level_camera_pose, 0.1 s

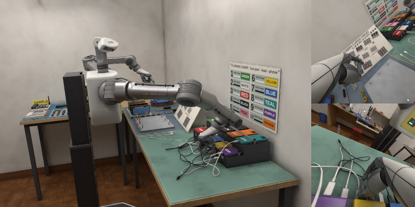R 241 604 1263, 5 99 -12, -99 6 8, 2, tips 17 37 121, 19 64 124, 7 47 80, -11 42 70. L -89 350 1951, 0 100 0, -100 0 -1, 0, tips 27 -86 102, 31 -119 131, 6 -43 70, -10 -41 63. Base. Camera 633, -1 24 97, 100 5 0
R560651566505599488401506508002t500500500i500500500m500500500r500500500 L478587738500600500400500499000t500500500i500500500m500500500r500500500 B500500500

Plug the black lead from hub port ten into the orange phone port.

R560651566504599488400505508023t496480502i500499500r500500501 L478588738500600500400500499000t500501501m501500499
